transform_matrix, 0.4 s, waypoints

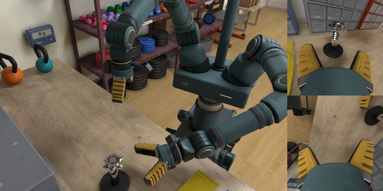R 645 -177 206, 0 0 -100, 94 33 0, 87. L 782 -27 71, 70 -69 -17, -70 -71 0, 82. Camera 1149 197 647, -70 -41 -59, -51 86 1
right matrix: -0.328 0.945 0.004 0.645 0.945 0.328 -0.001 -0.177 -0.002 0.004 -1.000 0.206; gripper: 0.087
left matrix: 0.126 -0.701 0.702 0.782 -0.117 -0.713 -0.691 -0.027 0.985 0.005 -0.172 0.071; gripper: 0.082

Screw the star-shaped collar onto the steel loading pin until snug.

right matrix: -0.328 0.945 0.004 0.645 0.945 0.328 -0.001 -0.177 -0.002 0.003 -1.000 0.206
left matrix: 0.120 -0.702 0.702 0.757 -0.123 -0.712 -0.691 -0.002 0.985 -0.003 -0.171 0.094; gripper: 0.087
